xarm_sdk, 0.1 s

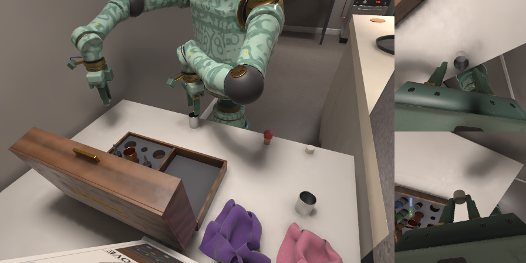R 568 17 157, 1 -1 -100, -36 -93 1, 27. L 277 156 97, 1 0 -100, -8 -100 0, 60. Base. Camera 577 824 584, -32 -70 -64, -89 46 -5
right.set_servo_cartesian([567.8, 16.9, 157.0, 179.7, -0.9, -21.0])
right.set_gripper_position(207)
left.set_servo_cartesian([277.0, 156.4, 97.1, 179.8, -0.3, -4.6])
left.set_gripper_position(460)
base.move(0.0, 0.0, 0.0)

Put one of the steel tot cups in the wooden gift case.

right.set_servo_cartesian([567.9, 16.8, 157.0, 179.7, -0.9, -21.0])
right.set_gripper_position(172)
left.set_servo_cartesian([274.4, 152.8, 70.3, 180.2, -0.5, -5.2])
